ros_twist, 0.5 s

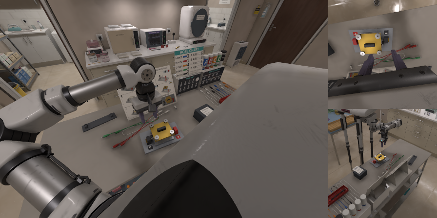R 518 -234 228, 0 0 -100, 17 99 0, 50. Base. Camera 230 -56 602, 53 -49 -69, -68 -73 0

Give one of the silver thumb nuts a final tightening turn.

twist: {linear: {x: -0.001, y: 0.002, z: 0.002}, angular: {x: 0.00, y: 0.00, z: 0.00}}
gripper: {position: 0.050}
cmd_vel: {linear: {x: 0.000, y: 0.000}, angular: {z: 0.000}}
